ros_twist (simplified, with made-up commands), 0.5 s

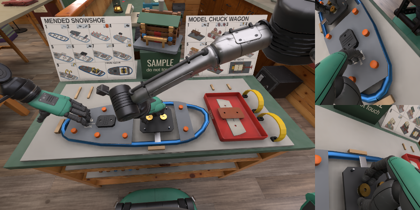R 408 5 877, -1 -1 -100, 82 -57 0, 31, tips 14 23 124, 24 69 125, 6 69 125, -10 41 61, -22 40 55. L 397 320 877, 1 23 -97, 0 97 23, 96, tips 15 29 114, 21 -122 114, 4 -122 115, -13 -123 111, -29 -119 90. Base. Head -3 43. Camera 139 -6 1278, 63 -4 -78, -6 -100 1

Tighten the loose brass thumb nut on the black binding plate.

right_twist: {linear: {x: 0.000, y: 0.000, z: 0.000}, angular: {x: 0.01, y: 0.00, z: 1.15}}
right_gripper: {position: 0.031}
right_thumb: {thumb_x: 0.000, thumb_y: 0.000, thumb_z: 0.000}
right_index: {index_x: 0.000, index_y: 0.002, index_z: 0.001}
right_middle: {middle_x: 0.000, middle_y: 0.000, middle_z: 0.000}
right_ring: {ring_x: 0.000, ring_y: 0.000, ring_z: 0.005}
right_little: {little_x: 0.000, little_y: 0.000, little_z: 0.002}
left_twist: {linear: {x: 0.000, y: 0.000, z: 0.000}, angular: {x: 0.00, y: 0.00, z: 0.00}}
left_gripper: {position: 0.096}
left_thumb: {thumb_x: 0.000, thumb_y: 0.000, thumb_z: 0.000}
left_index: {index_x: 0.000, index_y: 0.000, index_z: 0.000}
left_middle: {middle_x: 0.000, middle_y: 0.000, middle_z: 0.000}
left_ring: {ring_x: 0.000, ring_y: 0.000, ring_z: 0.000}
left_little: {little_x: 0.000, little_y: 0.000, little_z: 0.000}
cmd_vel: {linear: {x: 0.000, y: 0.000}, angular: {z: 0.000}}
head: {pan: 0.00, tilt: 0.00}
